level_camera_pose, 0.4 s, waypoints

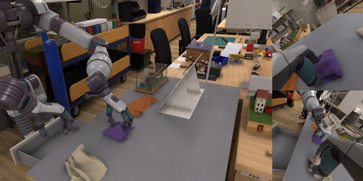R -331 494 663, 0 100 0, 73 0 68, 42, tips 22 27 153, 30 89 155, 6 90 154. L -113 633 905, 0 100 0, -93 0 37, 54, tips 22 -26 153, 30 -100 154, 6 -102 154. Base. Camera 1506, -1 44 90, 100 3 0
R417624416500600500573500568042t500500500i500500500m500500500 L472658476500600500407500537054t500500500i500500500m500500500 B500500500

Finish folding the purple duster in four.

Rm500499499 L472657476500600500407500537054t499502500i500502500m500502500
